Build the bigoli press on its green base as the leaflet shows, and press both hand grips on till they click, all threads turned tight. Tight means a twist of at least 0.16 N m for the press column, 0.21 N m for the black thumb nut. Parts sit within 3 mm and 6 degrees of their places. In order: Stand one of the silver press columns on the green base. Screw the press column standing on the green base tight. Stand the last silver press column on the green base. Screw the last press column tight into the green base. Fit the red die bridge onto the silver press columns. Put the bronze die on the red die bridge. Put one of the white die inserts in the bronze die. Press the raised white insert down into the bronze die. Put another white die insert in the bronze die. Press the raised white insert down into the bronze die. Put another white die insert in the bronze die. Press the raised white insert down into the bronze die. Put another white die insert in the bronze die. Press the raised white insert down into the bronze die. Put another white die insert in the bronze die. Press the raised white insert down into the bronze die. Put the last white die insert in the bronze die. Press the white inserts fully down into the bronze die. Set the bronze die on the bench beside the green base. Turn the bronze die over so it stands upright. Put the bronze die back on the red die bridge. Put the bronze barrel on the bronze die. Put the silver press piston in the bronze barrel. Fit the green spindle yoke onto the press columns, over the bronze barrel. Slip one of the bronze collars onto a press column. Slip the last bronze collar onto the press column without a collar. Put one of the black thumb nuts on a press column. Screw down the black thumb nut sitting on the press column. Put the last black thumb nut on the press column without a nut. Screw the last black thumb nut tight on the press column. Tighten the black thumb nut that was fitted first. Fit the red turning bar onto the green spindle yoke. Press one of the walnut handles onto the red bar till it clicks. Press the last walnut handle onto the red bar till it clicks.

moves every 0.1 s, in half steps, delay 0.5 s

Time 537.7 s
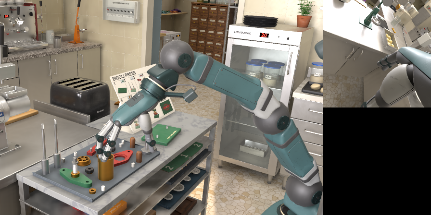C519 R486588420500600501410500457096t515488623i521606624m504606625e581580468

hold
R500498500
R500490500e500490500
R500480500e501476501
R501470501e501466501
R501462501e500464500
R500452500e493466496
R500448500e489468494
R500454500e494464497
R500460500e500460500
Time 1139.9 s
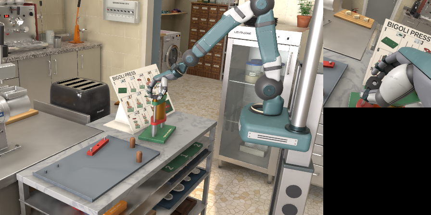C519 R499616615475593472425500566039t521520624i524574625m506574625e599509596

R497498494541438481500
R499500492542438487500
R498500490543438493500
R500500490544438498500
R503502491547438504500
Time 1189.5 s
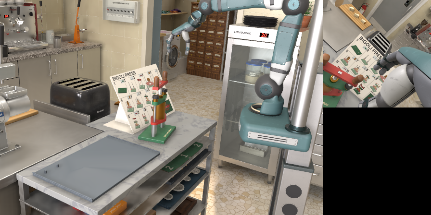C519 R523566638500600500412500547070t515505625i524589626m506589625e628507586

hold
hold
hold
hold
hold
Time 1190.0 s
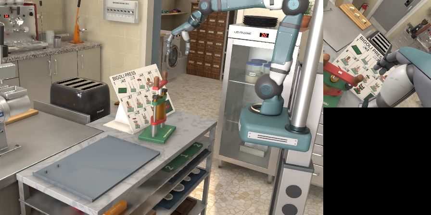C519 R523566638500600500412500547070t515505625i524589626m506589625e628507586

hold
hold
hold
hold
hold
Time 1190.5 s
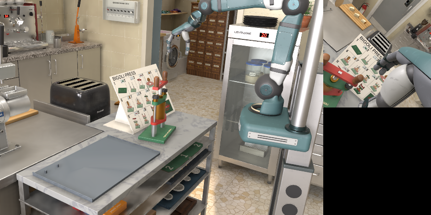C519 R523566638500600500412500547070t515505625i524589626m506589625e628507586

done
